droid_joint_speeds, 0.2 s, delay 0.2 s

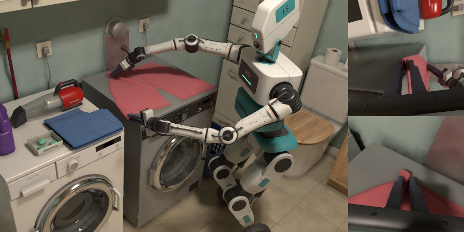R joints 92 37 -122 35 -99 40 -127, 737 -575 870, 55 -43 -71, -62 -78 0, 17. L joints 53 -1 -41 43 91 -36 24, 697 -122 851, 47 -83 -31, 15 -27 95, 17. Torso joints 303. Base. Camera 965 1445 1937, -25 -79 -56, -96 25 8

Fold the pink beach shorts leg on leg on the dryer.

[0.03, 0.09, -0.04, 0.13, -0.08, -0.06, 0.10, 0.94, 0.01, -0.02, 0.02, -0.04, 0.03, -0.01, -0.05, 0.94, 0.000, 0.000, 0.000, 0.00]
